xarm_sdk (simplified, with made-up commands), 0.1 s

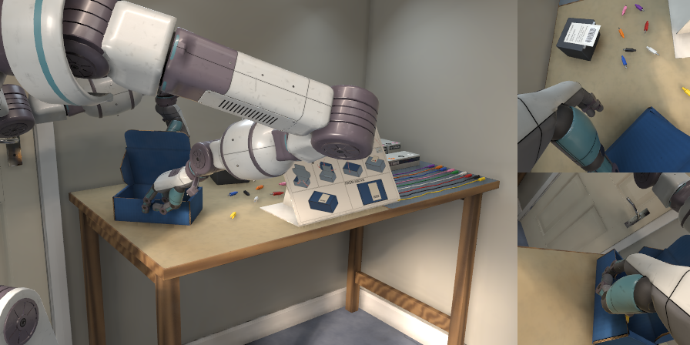R 540 -131 39, 39 11 -91, 12 98 17, 0, tips 45 96 117, 41 136 150, 7 50 79. L 713 -47 144, -54 7 -84, -83 11 54, 119, tips 21 15 151, 30 -129 153, 5 -130 155. Base. Camera -807 -721 557, 93 24 -26, 25 -97 1
right.set_servo_cartesian([540.0, -130.6, 39.1, 169.2, 21.5, 168.9])
right.set_gripper_position(0)
right.move_thumb(44.8, 95.7, 117.2)
right.move_index(40.7, 136.3, 149.7)
right.move_middle(7.2, 50.0, 79.3)
left.set_servo_cartesian([713.3, -46.6, 143.9, 147.0, -0.1, -97.4])
left.set_gripper_position(850)
left.move_thumb(20.6, 14.7, 151.1)
left.move_index(30.3, -129.4, 153.5)
left.move_middle(5.4, -130.4, 155.0)
base.move(0.0, 0.0, 0.0)

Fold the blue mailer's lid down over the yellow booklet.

right.set_servo_cartesian([540.2, -130.5, 38.3, 169.3, 21.5, 168.8])
right.move_thumb(44.9, 96.5, 117.6)
right.move_index(40.6, 136.3, 149.8)
right.move_middle(7.2, 49.0, 80.3)
left.set_servo_cartesian([688.6, -49.2, 127.0, 146.8, 0.0, -97.4])
left.move_thumb(21.1, 13.7, 152.0)
left.move_index(30.2, -129.6, 154.1)
left.move_middle(5.5, -129.7, 154.8)
base.move(-0.1, -0.1, 0.0)
